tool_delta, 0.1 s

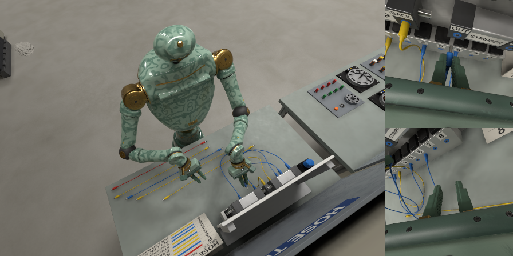R -14 963 240, 59 71 -37, -79 43 -43, 26. L 207 949 214, 29 79 -54, -88 1 -47, 12. Base. Camera 1132, -6 86 50, 100 6 0

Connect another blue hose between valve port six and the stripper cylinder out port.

R499500500 L512506511500500500488 B500500500
